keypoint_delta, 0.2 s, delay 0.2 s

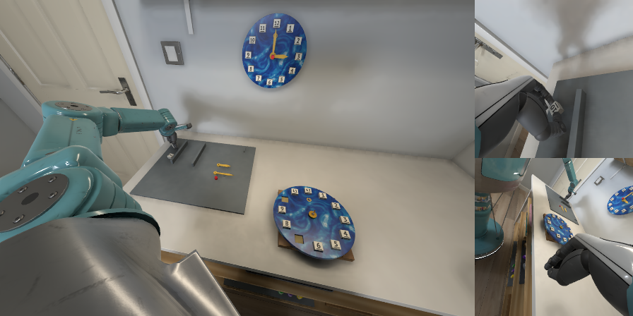R 474 358 2, 0 100 0, -68 0 73, 0, tips 11 43 121, 22 48 125, 3 51 126. L -323 486 654, 0 100 0, 54 0 -84, 10, tips 17 -28 106, 18 -62 108, 6 -44 73. Base. Head 47 41. Camera 501, 0 66 76, 100 0 0

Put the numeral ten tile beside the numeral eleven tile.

R500500500t499500500i500499500m500499500 L535442477492499506508499493t500492497i501508497m500500495 B500500500
